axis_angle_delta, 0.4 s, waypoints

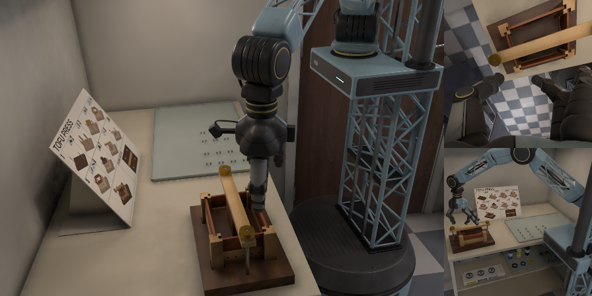R 571 628 210, 1 1 -100, -36 -93 -1, 56, tips 0 -41 176, 30 115 165, 0 39 178, -30 115 165. Camera 752 1290 687, -13 -87 -48, -98 18 -4

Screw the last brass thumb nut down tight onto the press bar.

position: -5.4 -6.9 2.2; rotation: -0.87 0.48 -0.12 0.5; gripper: 9.0; thumb: 0.0 -1.8 0.0; index: 0.0 0.8 -0.7; middle: 0.0 1.7 0.0; ring: 0.0 0.9 -0.8
